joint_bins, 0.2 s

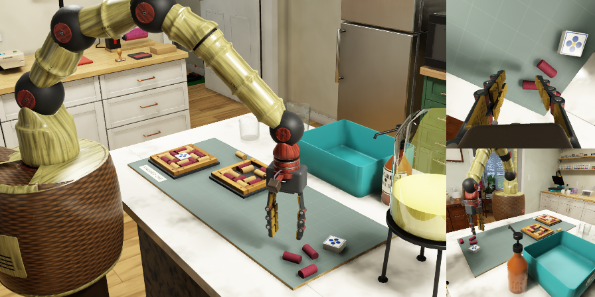R joints 76 38 29 70 1 43 -84, 199 -656 78, 1 1 -100, 13 -99 -1, 56. Torso joints 385. Base. Camera -879 -1191 832, 76 51 -40, 54 -84 -5

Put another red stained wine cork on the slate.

134 136 124 119 128 133 137 109 128 128 128 128
